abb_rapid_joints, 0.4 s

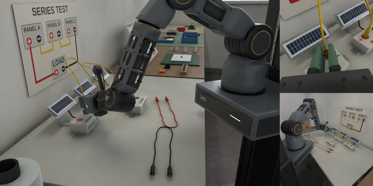R joints -1 55 101 -107 64 -24, 584 -157 92, 42 -86 -29, -90 -44 1, 12. Torso joints 527. Base. Camera 677 650 427, -32 -88 -36, -94 35 -1
MoveAbsJ [-0.6,54.9,101.4,-106.8,64.1,-24.1], vmax, fine, tool0;
g_MoveTo 11.6;
Set_torso [526.7];
Set_base [0.0,0.0,0.0];

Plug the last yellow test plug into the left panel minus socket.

MoveAbsJ [0.4,55.5,101.8,-108.2,64.2,-22.9], vmax, fine, tool0;
g_MoveTo 0.0;
